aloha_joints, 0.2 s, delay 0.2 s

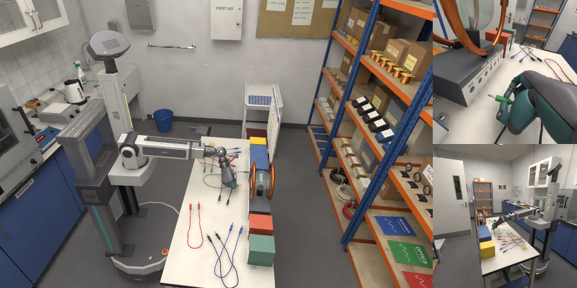R joints -3 84 56 -44 -68 118, 682 -84 33, 47 -3 -88, -6 -100 0, 0, tips 18 36 104, 20 58 103, 7 33 70, -8 29 64, -17 31 56. Torso joints 611. Base. Camera 617 -1180 1152, -4 81 -59, 100 6 1
[-0.060, 1.461, 0.056, -0.766, -1.181, 2.058, 0.00, 0.018, 0.036, 0.104, 0.020, 0.058, 0.103, 0.007, 0.033, 0.070, -0.008, 0.029, 0.064, -0.017, 0.031, 0.056, 0.611, 0.000, 0.000, 0.000]

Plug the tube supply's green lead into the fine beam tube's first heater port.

[-0.058, 1.453, 0.063, -0.765, -1.172, 2.063, 0.00, 0.019, 0.041, 0.102, 0.020, 0.053, 0.102, 0.007, 0.032, 0.070, -0.008, 0.029, 0.062, -0.017, 0.031, 0.058, 0.611, 0.000, 0.000, 0.000]
